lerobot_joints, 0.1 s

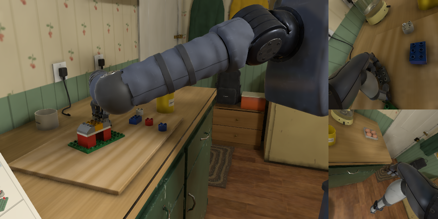R joints 74 56 -52 131 63 -100 63, 464 -209 252, 0 0 -100, 100 0 0, 96, tips 15 -12 123, 21 106 124, 4 106 125, -13 107 122, -28 104 102. L joints 33 65 -41 87 71 -47 -3, 567 425 13, 1 0 -100, -97 26 -1, 32, tips 16 -15 108, 15 -81 109, 6 -44 74, -10 -40 66, -21 -39 60. Torso joints 770. Base. Camera -375 702 390, 83 -46 -31, -49 -87 0
{"right_j1.pos": 73.7, "right_j2.pos": 55.7, "right_j3.pos": -52.1, "right_j4.pos": 131.0, "right_j5.pos": 63.3, "right_j6.pos": -100.4, "right_j7.pos": 63.1, "right_grip.pos": 100, "right_thumb_x.pos": 14.9, "right_thumb_y.pos": -12.0, "right_thumb_z.pos": 123.1, "right_index_x.pos": 21.1, "right_index_y.pos": 105.6, "right_index_z.pos": 124.2, "right_middle_x.pos": 3.9, "right_middle_y.pos": 106.3, "right_middle_z.pos": 125.3, "right_ring_x.pos": -12.5, "right_ring_y.pos": 106.7, "right_ring_z.pos": 121.6, "right_little_x.pos": -28.2, "right_little_y.pos": 104.3, "right_little_z.pos": 102.2, "left_j1.pos": 33.2, "left_j2.pos": 65.2, "left_j3.pos": -40.5, "left_j4.pos": 86.9, "left_j5.pos": 71.5, "left_j6.pos": -47.2, "left_j7.pos": -2.6, "left_grip.pos": 33, "left_thumb_x.pos": 15.5, "left_thumb_y.pos": -15.1, "left_thumb_z.pos": 108.0, "left_index_x.pos": 15.3, "left_index_y.pos": -80.6, "left_index_z.pos": 109.1, "left_middle_x.pos": 6.3, "left_middle_y.pos": -43.7, "left_middle_z.pos": 74.2, "left_ring_x.pos": -9.6, "left_ring_y.pos": -40.3, "left_ring_z.pos": 66.3, "left_little_x.pos": -21.4, "left_little_y.pos": -38.6, "left_little_z.pos": 59.7, "t1.pos": 770.3, "forward.pos": 0.0, "left.pos": 0.0, "turn_left.pos": 0.0}

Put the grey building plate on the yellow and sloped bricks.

{"right_j1.pos": 73.8, "right_j2.pos": 55.6, "right_j3.pos": -52.1, "right_j4.pos": 130.8, "right_j5.pos": 63.2, "right_j6.pos": -100.4, "right_j7.pos": 63.0, "right_grip.pos": 100, "right_thumb_x.pos": 14.9, "right_thumb_y.pos": -12.0, "right_thumb_z.pos": 123.1, "right_index_x.pos": 21.1, "right_index_y.pos": 105.6, "right_index_z.pos": 124.2, "right_middle_x.pos": 3.9, "right_middle_y.pos": 106.3, "right_middle_z.pos": 125.3, "right_ring_x.pos": -12.6, "right_ring_y.pos": 106.7, "right_ring_z.pos": 121.6, "right_little_x.pos": -28.2, "right_little_y.pos": 104.3, "right_little_z.pos": 102.2, "left_j1.pos": 33.2, "left_j2.pos": 64.8, "left_j3.pos": -40.8, "left_j4.pos": 86.2, "left_j5.pos": 71.4, "left_j6.pos": -47.2, "left_j7.pos": -3.0, "left_grip.pos": 27, "left_thumb_x.pos": 16.5, "left_thumb_y.pos": -20.1, "left_thumb_z.pos": 106.0, "left_index_x.pos": 16.3, "left_index_y.pos": -74.6, "left_index_z.pos": 107.1, "left_middle_x.pos": 6.1, "left_middle_y.pos": -43.7, "left_middle_z.pos": 74.8, "left_ring_x.pos": -10.5, "left_ring_y.pos": -40.4, "left_ring_z.pos": 65.7, "left_little_x.pos": -21.2, "left_little_y.pos": -38.6, "left_little_z.pos": 59.6, "t1.pos": 770.0, "forward.pos": 0.0, "left.pos": 0.1, "turn_left.pos": 0.0}
